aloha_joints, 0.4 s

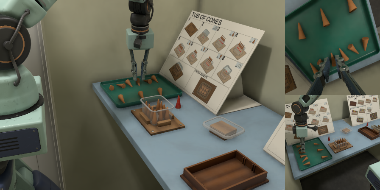R joints -27 47 19 89 -13 40 -34, 458 397 48, 1 14 -99, -99 13 0, 18. Torso joints 345. Camera 128 -667 476, 28 86 -42, 95 -31 0
[-0.477, 0.825, 0.329, 1.550, -0.221, 0.706, -0.586, 0.13, 0.345]

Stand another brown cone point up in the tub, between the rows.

[-0.485, 0.862, 0.318, 1.551, -0.231, 0.668, -0.582, 0.13, 0.345]
